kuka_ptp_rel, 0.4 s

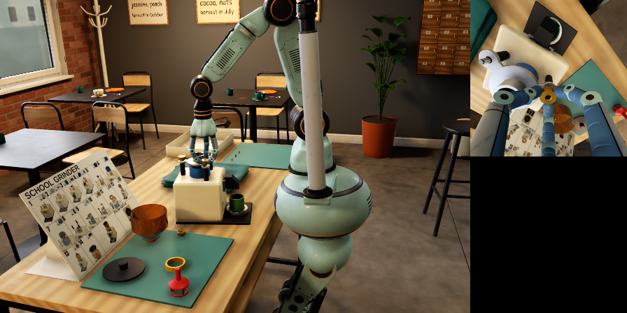R joints -21 5 129 -3 41 -81, 326 123 240, 1 0 -100, -24 97 0, 22, tips 0 -20 146, 16 9 145, -16 9 146. Torso joints 313. Base. Camera -233 1433 738, 31 -89 -33, -95 -31 -3

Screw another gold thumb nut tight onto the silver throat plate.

PTP_REL {A1 -0.29, A2 0.20, A3 -0.27, A4 -0.48, A5 0.43, A6 51.76}
GRIP(6.6)
SET_index({index_x 1.0, index_y 0.9, index_z 1.0})
SET_middle({middle_x -0.1, middle_y 0.7, middle_z 1.0})
